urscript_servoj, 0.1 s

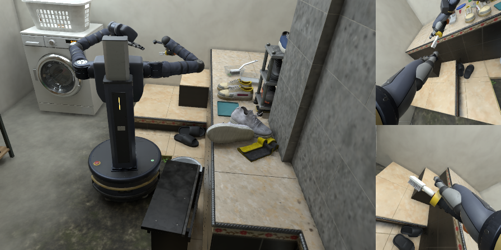R joints 76 71 -53 122 51 -96 63, 516 -375 832, 17 -12 -98, 89 -41 21, 0, tips 65 96 78, 21 42 88, 5 38 83, -11 38 76, -29 41 67. L joints 95 20 -74 80 111 -66 -14, 537 -64 856, -10 -17 -98, -24 96 -14, 28, tips 55 -104 75, 26 -139 102, 4 -154 102, -18 -145 98, -40 -123 85. Torso joints 399. Base. Camera -1676 -132 1564, 84 -16 -53, -15 -99 6
servoj([1.3201, 1.2478, -0.9207, 2.1354, 0.8944, -1.6764, 1.1008]) # right
rq_move(255) # right
set_thumb([0.065, 0.096, 0.078]) # right
set_index([0.021, 0.042, 0.088]) # right
set_middle([0.005, 0.038, 0.083]) # right
set_ring([-0.011, 0.038, 0.076]) # right
set_little([-0.029, 0.041, 0.067]) # right
servoj([1.6651, 0.3483, -1.2996, 1.3926, 1.9295, -1.1549, -0.2434]) # left
rq_move(181) # left
set_thumb([0.055, -0.104, 0.075]) # left
set_index([0.026, -0.139, 0.102]) # left
set_middle([0.004, -0.154, 0.102]) # left
set_ring([-0.018, -0.145, 0.098]) # left
set_little([-0.040, -0.123, 0.085]) # left
set_torso([0.399])
set_base([0.000, 0.000, 0.0000])

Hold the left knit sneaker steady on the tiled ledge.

servoj([1.3210, 1.2484, -0.9198, 2.1363, 0.8959, -1.6775, 1.1007]) # right
set_thumb([0.064, 0.095, 0.080]) # right
set_index([0.021, 0.041, 0.082]) # right
set_middle([0.005, 0.038, 0.076]) # right
set_ring([-0.011, 0.037, 0.072]) # right
set_little([-0.029, 0.041, 0.066]) # right
servoj([1.6657, 0.3491, -1.2997, 1.3947, 1.9289, -1.1545, -0.2420]) # left
rq_move(179) # left
set_thumb([0.056, -0.104, 0.075]) # left
set_index([0.026, -0.144, 0.096]) # left
set_middle([0.004, -0.153, 0.102]) # left
set_base([-0.007, 0.000, -0.0188])
